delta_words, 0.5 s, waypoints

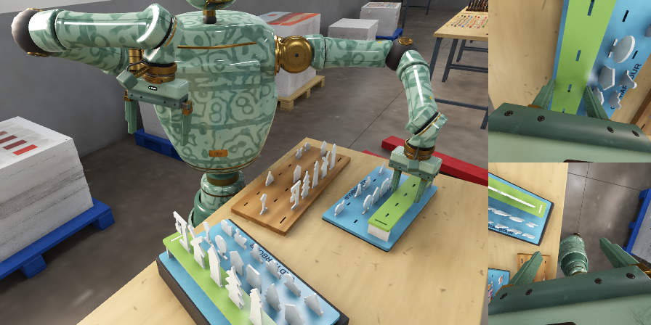R -194 315 653, -16 99 -3, -96 -15 25, 110. L 426 560 747, 0 100 1, -72 -1 70, 53. Base. Camera 627, -2 52 86, 100 3 0

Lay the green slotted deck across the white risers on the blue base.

R right 0 L left 1 down 5 tipaway 0 close 10 B500500500
